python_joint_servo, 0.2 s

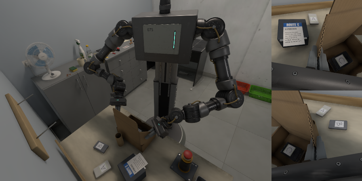R joints 30 49 -104 121 57 -47 34, 430 -223 158, 79 21 -57, 27 -96 1, 2. L joints 27 27 -57 99 -25 -29 43, 514 17 157, 48 -66 -58, -82 -58 -1, 2. Torso joints 890. Base. Camera 906 176 831, -71 -35 -62, -37 92 -10
right.servo_j([0.531, 0.852, -1.807, 2.118, 0.992, -0.820, 0.601])
right.gripper.move(0.002)
left.servo_j([0.474, 0.465, -1.003, 1.729, -0.428, -0.512, 0.749])
left.gripper.move(0.002)
torso.move(0.890)
base.move(0.000, 0.000, 0.000)

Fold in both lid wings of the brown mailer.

right.servo_j([0.344, 0.660, -1.627, 2.101, 1.366, -0.896, 0.242])
right.gripper.move(0.000)
left.servo_j([0.356, 0.406, -1.007, 1.799, -0.155, -0.711, 0.644])
left.gripper.move(0.000)
